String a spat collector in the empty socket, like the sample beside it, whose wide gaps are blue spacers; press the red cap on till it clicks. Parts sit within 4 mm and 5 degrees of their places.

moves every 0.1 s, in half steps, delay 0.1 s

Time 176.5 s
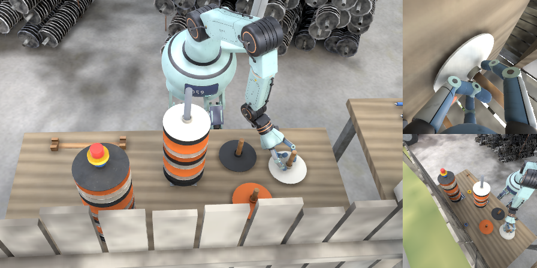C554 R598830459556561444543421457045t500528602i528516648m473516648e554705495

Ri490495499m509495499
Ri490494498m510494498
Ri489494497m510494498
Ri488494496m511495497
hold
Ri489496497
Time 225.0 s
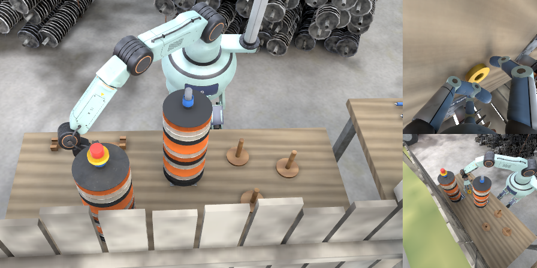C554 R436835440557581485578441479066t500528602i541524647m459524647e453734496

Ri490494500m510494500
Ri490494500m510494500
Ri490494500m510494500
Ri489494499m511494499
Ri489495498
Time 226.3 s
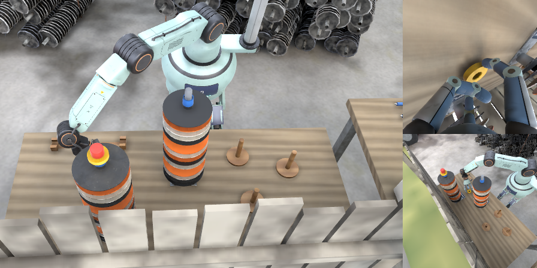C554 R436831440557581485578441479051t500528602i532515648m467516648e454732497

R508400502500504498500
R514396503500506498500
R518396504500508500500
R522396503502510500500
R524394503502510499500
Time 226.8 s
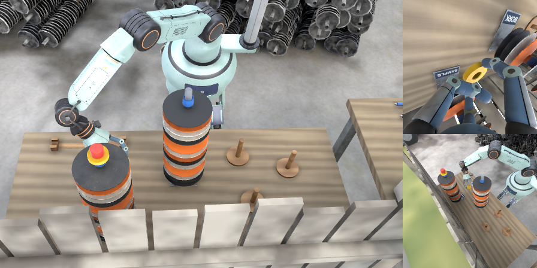C554 R439804441555581481577441475051t500528602i532515648m467516648e460711501

R526398504500508498500
R526400504500508500500
R526398504500508500500
R525398506500508498500
R525400506500510498500
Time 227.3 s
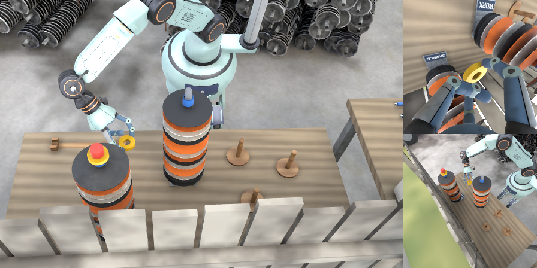C554 R446775442554581476574441468051t500528602i532515648m467516648e471691509

R528400504500510498500
R530400505502508500500
R530400505502508500500
R532400505500508498500
R536400506500510498500
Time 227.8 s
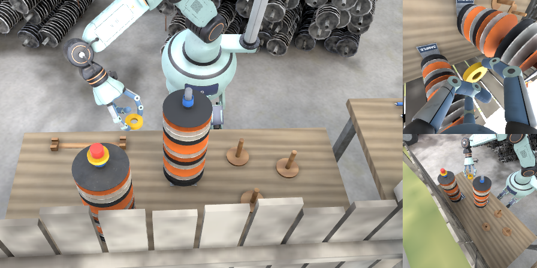C554 R454747443551581472571442460051t500528602i532515648m467516648e482677518

R537404507500510500500
R542404506500508500500
R550406507500510498500
R556414507500512498500
R568422508500512500500
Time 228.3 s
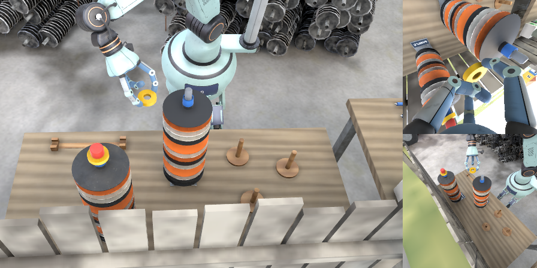C554 R466721445548581467566442453051t500528602i532515648m467516648e494668528

R578436508500512500500
R590460509500514498500
R594482510500514498500
R576498507500512500500
R551506504500510500500
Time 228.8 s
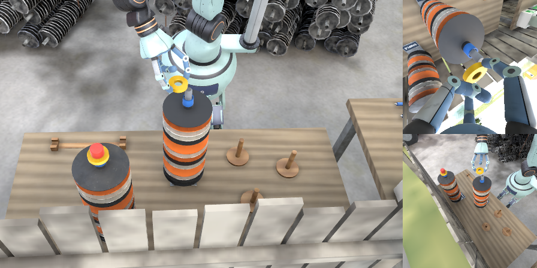C554 R489709447544581461560441445051t500528602i532515648m467516648e510661541

R526508502
R512506501500502500500
R504502499500502500500
R502500500
hold
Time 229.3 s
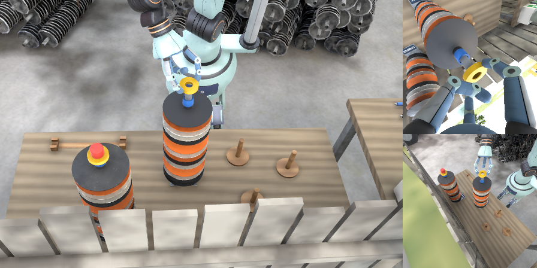C554 R495710447542581459557441443051t500528602i532515648m467516648e514660547

hold
R500510502
R500520502
R500524502
R500526500
R502530500
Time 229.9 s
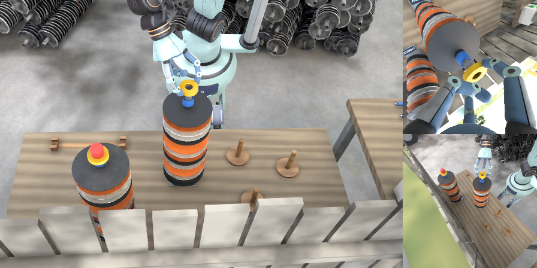C554 R494714447542581459557441443051t500528602i532515648m467516648e514660547

R502530500
R500526502
R500522502
R500512500
hold
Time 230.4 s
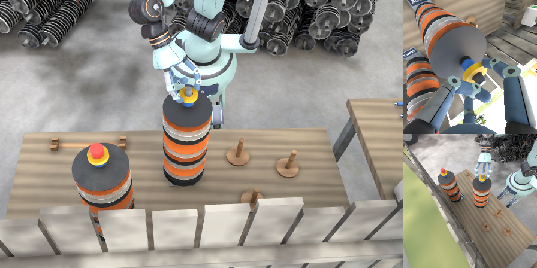C554 R495721448542581459557441443051t500528602i532515648m467515648e514660546

hold
Ri513507501m487507501
Ri515508501m485508501
Ri515508501m485508501
Ri509507498m491507498
Ri502504498m498503498
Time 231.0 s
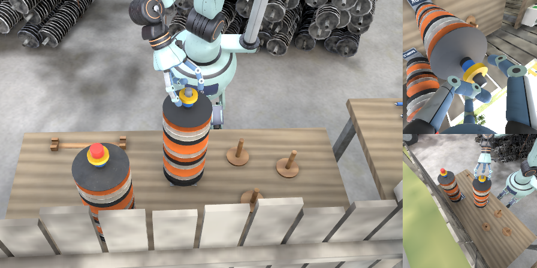C554 R495722448542581459557441443070t500528602i545522650m455523650e514660546

Ri499502498m501502498
Ri498501499m503500499
Rm502500499
Ri499500499
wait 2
R484492515
R465484529
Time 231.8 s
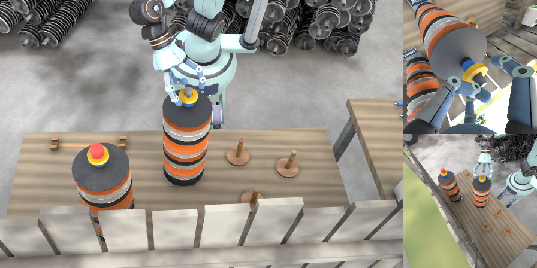C554 R495721448542581459557441443072t500528602i545526647m455526647e514660546

R449490527500502500500
R433502513500504500500
R416518501500506500500
R401530493500508500500
R403542486500510500500
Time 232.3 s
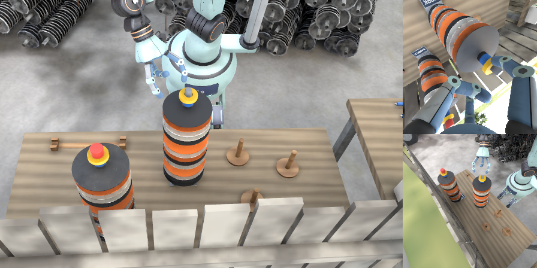C554 R479721452541581458556441441072t500528602i545526647m455526647e510661543

R408552479500512500500
R415562470500514502500
R422570463500518502500
R433576460500522502500
R440580457500526502500
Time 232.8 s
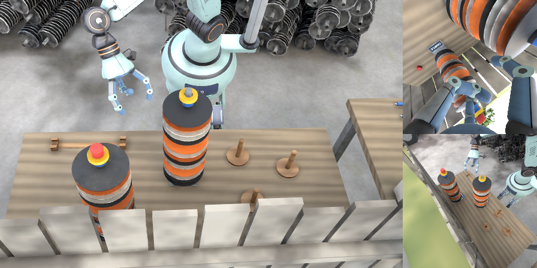C554 R454736446536581453548441435072t500528602i545526647m455526647e495667531

R445582454500528502500
R447584453500528502500
R447586453500530500500
R449586453500530500500
R449584453500530502500
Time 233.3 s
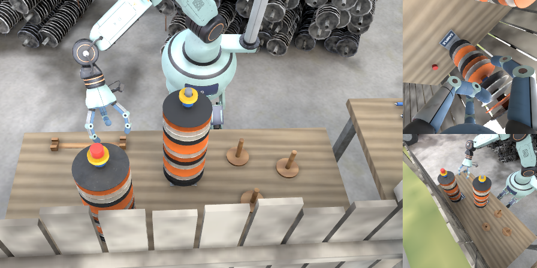C554 R437759434524581446531441425072t500528603i545526647m455526647e483676520

R447584455500530502500
R444584456500528502500
R440582457500528502500
R436582458500528502500
R435580460500526502500
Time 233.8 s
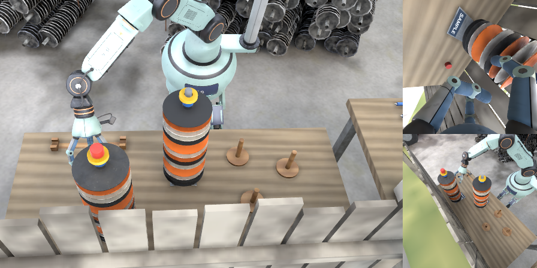C554 R421782422509581442510442420072t500528602i545526647m455526647e473689509

R435580462500524502500
R434580464498522501500
R437580463498518501500
R439582461500516502500
R448586459500516502500
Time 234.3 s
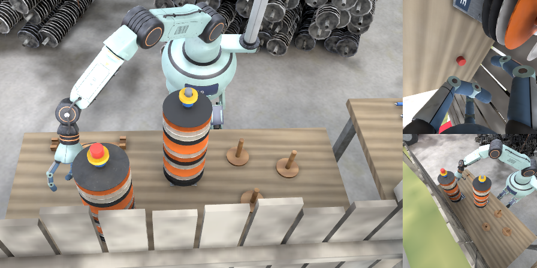C554 R403804412496581441494441419072t500528602i545526647m455526647e461711500

R458584459500514502500
R475562467
R490536479498504500500
R498518489
R499510494
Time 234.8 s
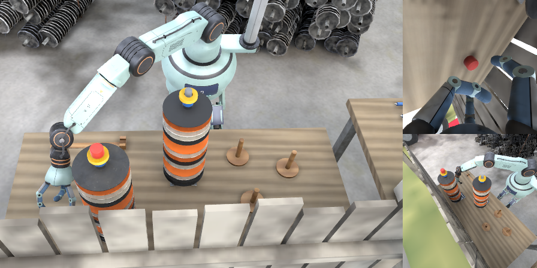C554 R393822404491581442486441420072t500528602i545526646m455526647e455735495

hold
hold
hold
Ri491495500m510495500
Ri489494500m511494500
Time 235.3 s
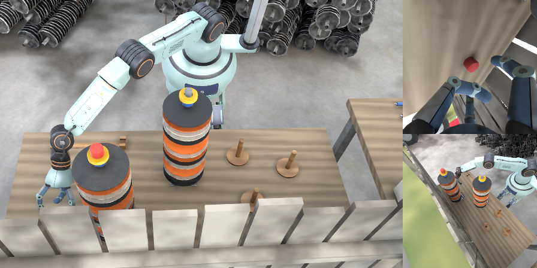C554 R393824403491581442486441420072t500528602i545526647m455526647e455736495

hold
hold
hold
hold
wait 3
R498514491
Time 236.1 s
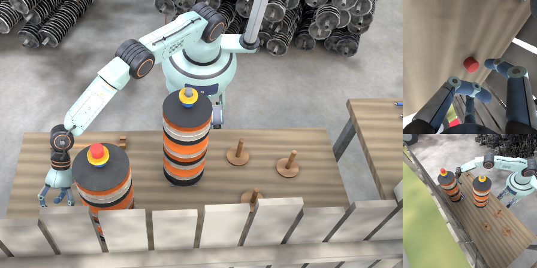C554 R393824403491581442486441420056t500528603i535520647m465520647e455736495

R495530485
R494534482501500502500
R495528485
R498516491
R499506498
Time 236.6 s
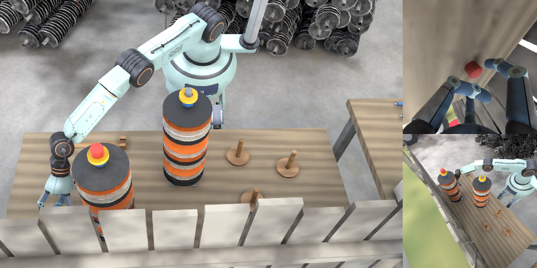C554 R392830400490581443487442420056t500528602i535520647m465520647e454747494

hold
hold
Ri492495500m509495500
Ri494497502m506497502
Ri486492496m514492496
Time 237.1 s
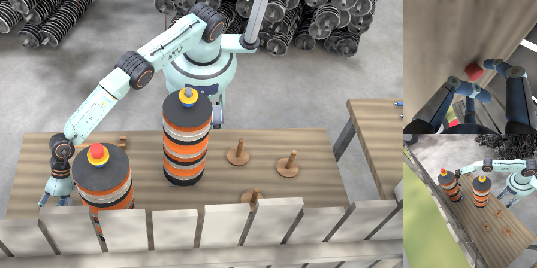C554 R391831399490581442487441420050t500528602i531518647m469518647e454748494

Ri486492495m514492495
Ri486492495m514492495
Ri487493494m513493494
Ri486495494m514495494
Ri486497494
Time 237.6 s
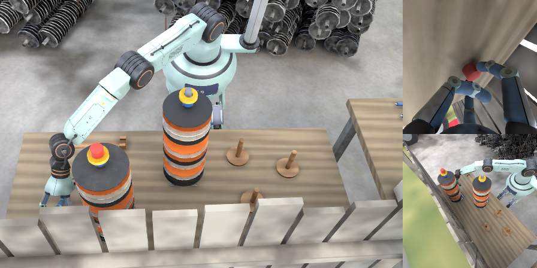C554 R391830399490581442487441420035t500528602i522509644m478509644e454748494

Ri486499495m514498495
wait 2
R502472499
R504442501500498500500
R516418512498492500500
R533412524500484500500
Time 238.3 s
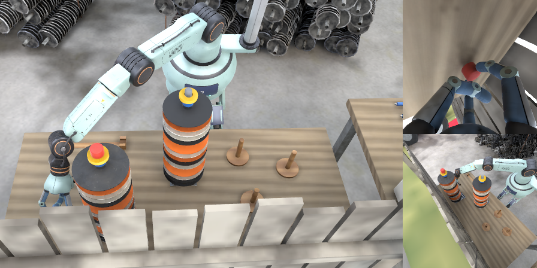C554 R392824399490581442487441420035t500528602i522509644m478509644e455742494

R548412534500480500500
R557418538500478498500
R560420541500478498500
R562422541500478500500
R563422539500478500500
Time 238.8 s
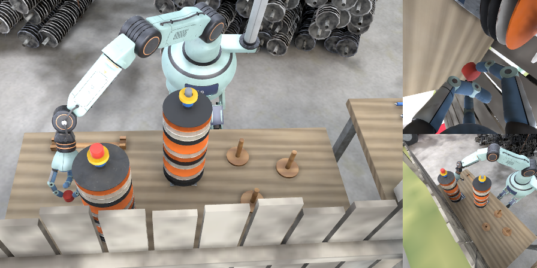C554 R405802408500581441501441419035t500528602i522509644m478509644e461713499

R563420537500478498500
R562420535502478499500
R560418534502478499500
R560418532500480498500
R559416530500482498500
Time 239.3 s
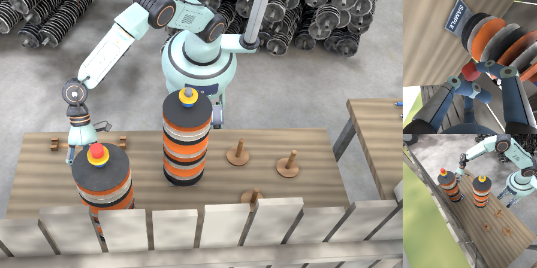C554 R422780418511581442517441421035t500528602i522509644m478509644e472691508

R557414528500482498500
R557414528500482500500
R558412526500482500500
R556412523502484499500
R556412523502484499500
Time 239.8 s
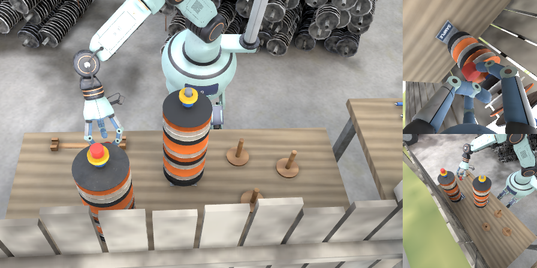C554 R438757426520581444529441425035t500528602i522509644m478509644e484677518

R557412521500484498500
R557410521500486498500
R557412521500486500500
R559414520500486500500
R561416518500486498500
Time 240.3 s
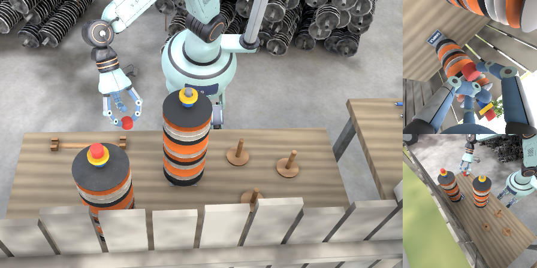C554 R454733432528581448539441429035t500528602i522509644m478509644e495668528

R565418519500486498500
R567424522500486498500
R575430524500486500500
R580440525500484500500
R588458529500484498500
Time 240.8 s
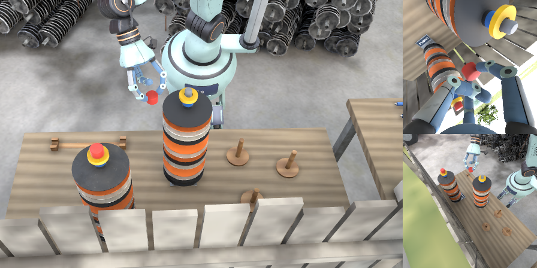C554 R473711438534581452547441434035t500528602i522509644m478509644e505663537

R589476531500484498500
R572492527500484498500
R549502520500486498500
R524506510500492500500
R514504503500496500500
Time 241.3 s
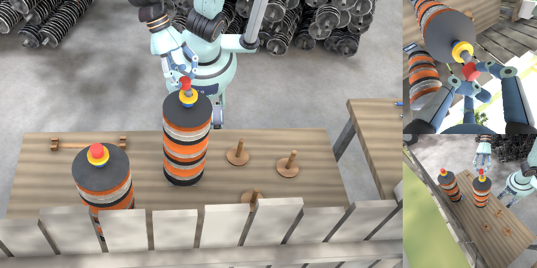C554 R494706445541581457556441442035t500528602i522509644m478509644e513660546

R506502501
hold
hold
hold
R502512499
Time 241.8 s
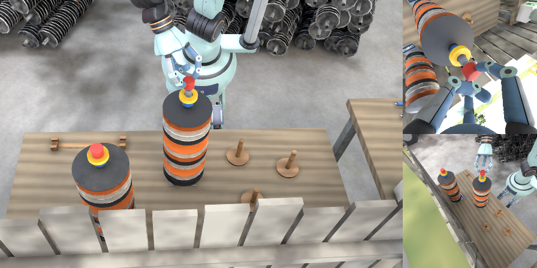C554 R496706446542581458557441443035t500528602i522509644m478509644e514660547

R502524499
R502526500
R501524502
R501524502
R502522500
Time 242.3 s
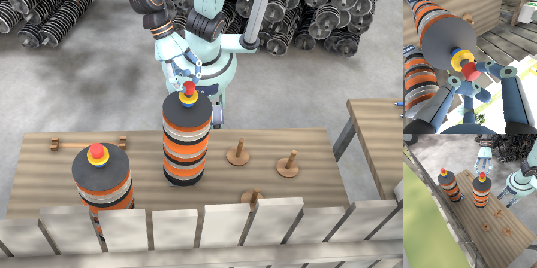C554 R496712446542581458557441443035t500528602i522509644m478509644e514660547

R500520500
R500516500
R500518500
R500520498
R500518498
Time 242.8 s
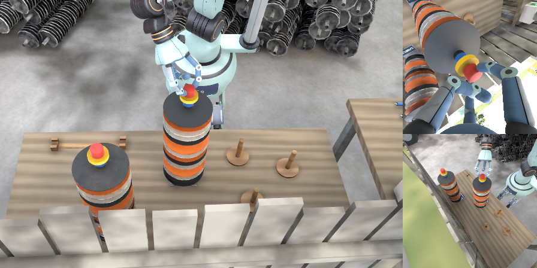C554 R496715446542580458557441443036t500528602i522511644m478512644e514660547

hold
R502512499
hold
hold
hold
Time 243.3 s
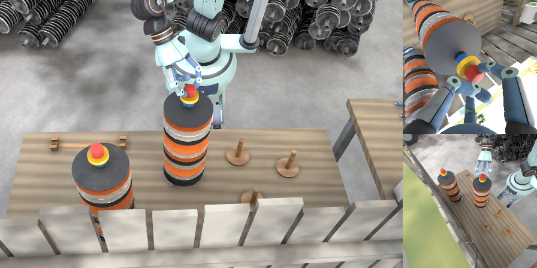C554 R496716446542580458557440443037t500528602i522512644m478513644e514660547

hold
R500510498
hold
R499504498
R499498498
R499494498
R499492498
hold
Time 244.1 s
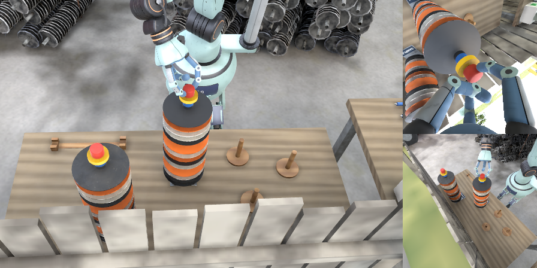C554 R496716446542581458557441443035t500528602i522510644m478511644e514660547

R500496500
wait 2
Ri508505500m492505500
Ri509506501m491506501
Ri509506501m491506501
Ri511508502m489507502
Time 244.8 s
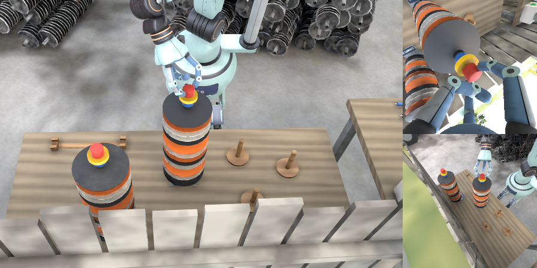C554 R496715446542581458557441443042t500528602i527512644m473512645e514660547

Ri512509502m488509501
Ri512510501m488509501
Ri509507500m491507500
Ri505504500
hold
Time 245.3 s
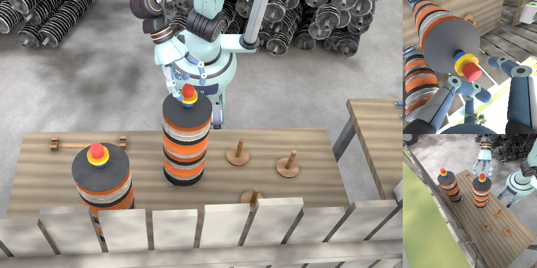C554 R496715446542581458557441443068t500528602i543524646m457524647e514660547

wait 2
Ri501501500m500501500
R498496501
R484480515
R468462532
R449456552
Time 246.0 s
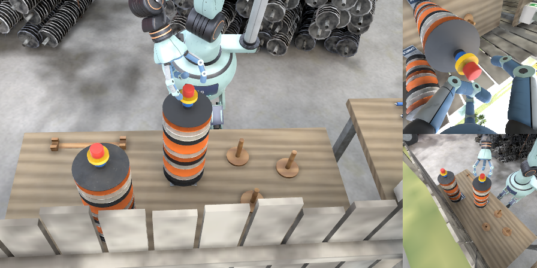C554 R494713447542581458557441443072t500528602i545526646m455526646e514660547

R436460563
R429468568
R431478568500498500500
R446488555
R463496537
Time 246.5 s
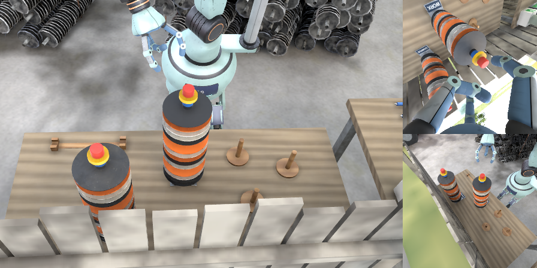C554 R478703464542581458557441443072t500528602i546526646m455526646e515659549

R482498516
hold
hold
R500502500
hold
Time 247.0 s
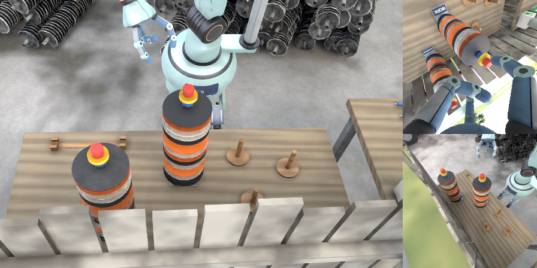C554 R473703469542581459557441443072t500528602i546526646m455526646e514659548

hold
hold
hold
hold
hold
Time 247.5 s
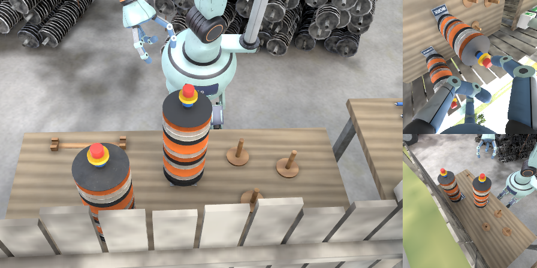C554 R473703469542581459557441443072t500528602i546526646m455526646e514659548

hold
hold
hold
hold
hold
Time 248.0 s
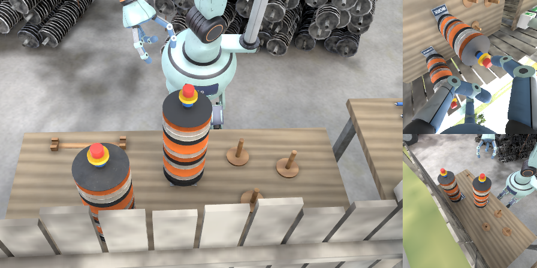C554 R473703469542581459557441443072t500528602i546526646m455526646e514659548

done
